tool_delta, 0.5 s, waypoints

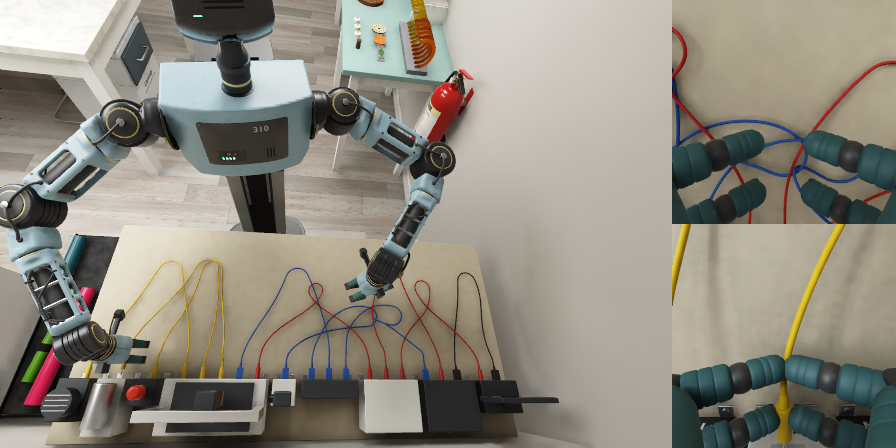R -437 959 67, 0 100 -2, 100 0 0, 0, tips 19 -6 108, 19 7 108, -19 10 108, -19 -10 108. L 204 883 242, 0 100 0, 94 0 34, 22, tips 19 19 109, 19 -19 109, -19 -19 109, -19 19 109. Base. Camera 984, 11 88 46, 99 -13 0

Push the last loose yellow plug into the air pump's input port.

R494503500t500505496i500491493m500491494r500509494 L500501500500500500499t500499500i500500500m500500500r500500500 B500500500
